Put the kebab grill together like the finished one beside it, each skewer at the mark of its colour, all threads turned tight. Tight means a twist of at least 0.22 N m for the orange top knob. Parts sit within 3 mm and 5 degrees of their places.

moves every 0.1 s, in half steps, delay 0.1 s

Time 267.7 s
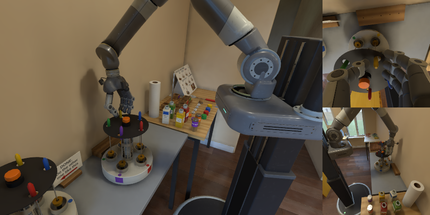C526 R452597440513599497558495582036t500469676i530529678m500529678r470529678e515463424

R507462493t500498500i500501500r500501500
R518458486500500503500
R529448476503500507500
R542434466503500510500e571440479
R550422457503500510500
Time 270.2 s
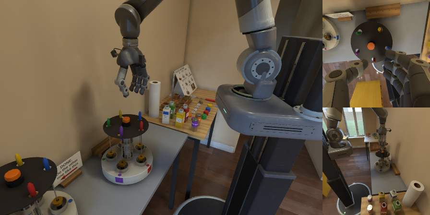C526 R468566425500600500558500582040t500467676i530531678m500530678r470531678e548440413

done
